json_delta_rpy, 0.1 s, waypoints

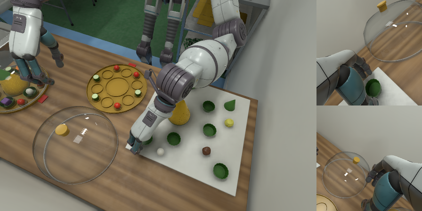R 840 -54 237, 0 0 -100, 100 9 0, 48, tips 21 24 153, 34 92 155, 9 92 154. L 874 263 51, 0 0 -100, -96 29 0, 67, tips 21 -14 153, 34 -101 154, 9 -102 154. Base. Camera 1049 360 624, -47 -15 -87, -35 94 3

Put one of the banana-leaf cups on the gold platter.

{"right": {"position": {"x": -0.4, "y": -0.9, "z": 0.5}, "rotation": {"roll": -0.3, "pitch": 0.2, "yaw": -0.5}, "grip": 0.41, "thumb": {"thumb_x": 0.1, "thumb_y": -0.4, "thumb_z": 0.1}, "index": {"index_x": 0.0, "index_y": -0.5, "index_z": -0.7}, "middle": {"middle_x": 0.0, "middle_y": -0.1, "middle_z": 0.0}}, "left": {"position": {"x": -1.0, "y": 0.2, "z": -9.0}, "rotation": {"roll": 0.1, "pitch": 0.4, "yaw": 0.5}, "grip": 0.47, "thumb": {"thumb_x": 0.0, "thumb_y": -7.0, "thumb_z": 0.0}, "index": {"index_x": 0.0, "index_y": 5.0, "index_z": 0.0}, "middle": {"middle_x": 0.0, "middle_y": 5.0, "middle_z": 0.0}}, "base": {"forward": 0.0, "left": -0.2, "turn_left": 0.0}}
